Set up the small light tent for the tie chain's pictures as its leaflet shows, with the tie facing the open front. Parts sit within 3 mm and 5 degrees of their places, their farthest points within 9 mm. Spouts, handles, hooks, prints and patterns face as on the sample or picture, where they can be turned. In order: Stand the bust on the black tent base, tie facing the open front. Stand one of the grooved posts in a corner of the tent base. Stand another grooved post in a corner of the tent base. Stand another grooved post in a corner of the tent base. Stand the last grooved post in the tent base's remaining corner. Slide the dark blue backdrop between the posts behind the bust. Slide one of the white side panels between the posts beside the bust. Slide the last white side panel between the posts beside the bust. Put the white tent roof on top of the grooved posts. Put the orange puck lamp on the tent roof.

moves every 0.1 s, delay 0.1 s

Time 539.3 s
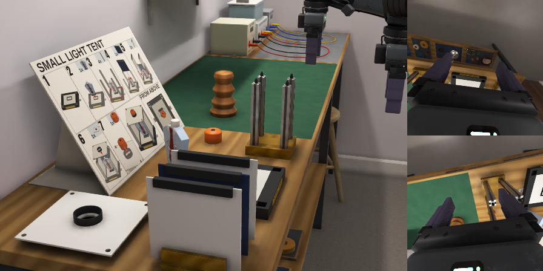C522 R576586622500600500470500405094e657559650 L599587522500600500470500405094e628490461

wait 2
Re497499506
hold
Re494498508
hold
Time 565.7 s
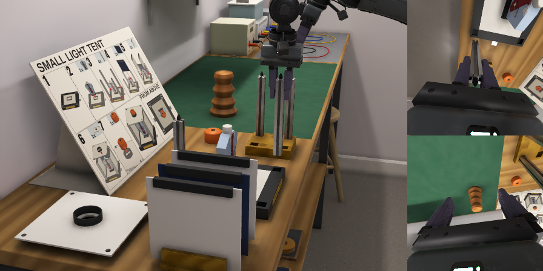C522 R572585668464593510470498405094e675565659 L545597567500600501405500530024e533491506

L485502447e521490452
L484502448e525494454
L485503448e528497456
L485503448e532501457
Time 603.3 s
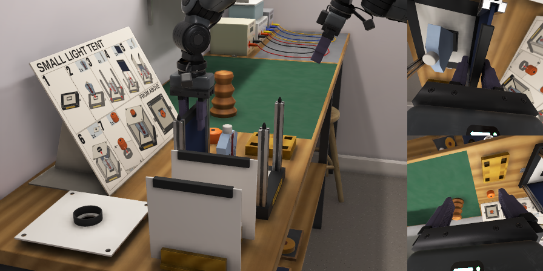C522 R579585626464593510470499405094e683565617 L492611553500600500405500530030e544503514

L500492500
L500483500
L500474500500502500500
L500469500500504500500
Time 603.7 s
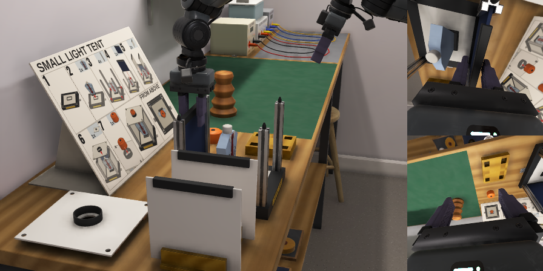C522 R579585626464593510470499405094e683565617 L492605553500600500405500530030e542497510

L500471499500507500500
L501477497500511499500
L505487486500515499500
L509496475500519499500
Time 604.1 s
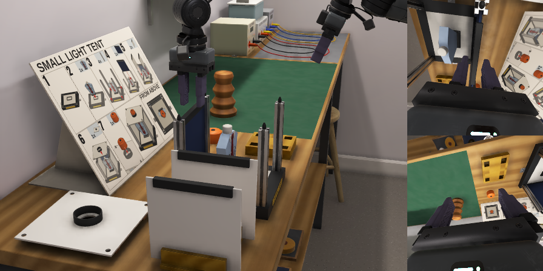C522 R579585626464593510470499405094e683565617 L493594552500600500410500543030e540488504

L511502466499524499500e496494464
L512504464499528500500e496497461
L512505464500530500500e498497461
L510504464500531499500e499496466
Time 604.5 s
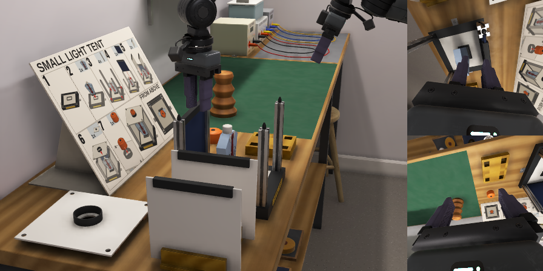C522 R579585626464593510470498405094e682565617 L497595537500600499432501573030e538486487

L509504464499532499500e501495470
L508504463499532500500e502496468
L507503463500531500500e504499465
L506502462500530499500e506502465
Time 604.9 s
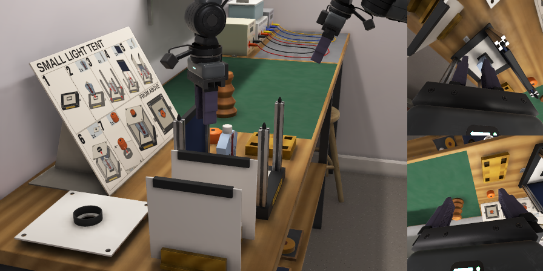C522 R579585626464593510470498405094e683565617 L501596523500600498468502595030e539484477

L505502461499529500500e508502466
L504502461499527500500e508502468
L504502464499522500500e510504470
L503503470500517500500e508504475
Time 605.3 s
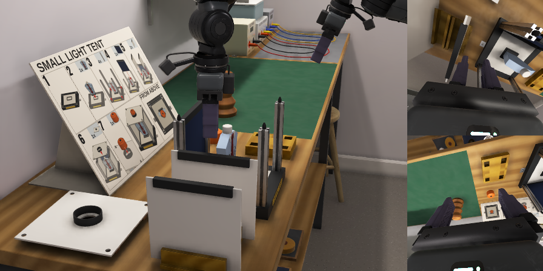C522 R579585626464593510470498405094e682565617 L503597506500600497512503599030e542485462

L502504479500511500500
L501503487500506500500
L500501494
hold
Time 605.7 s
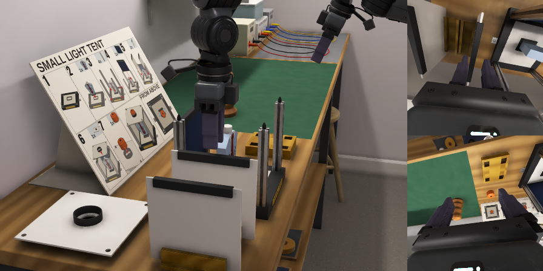C522 R579585626464593510470499405094e682565617 L504599496499600497530503595030e545486453

hold
hold
L500507500
L500515499
L500524498
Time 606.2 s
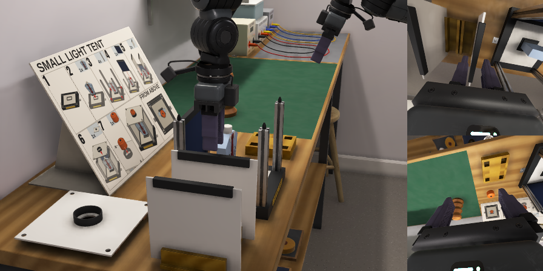C522 R579585626464593510470499405094e682565617 L504601496499600497530503595030e545487454

L500529498
L500528499
L500522501500500500470
L500515500
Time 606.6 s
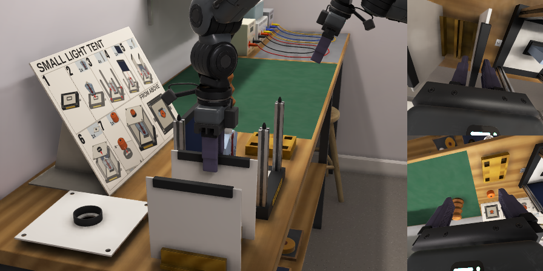C522 R579585626464593510470499405094e682565617 L504612495499600497530503595030e544494458

L500509500
hold
hold
hold
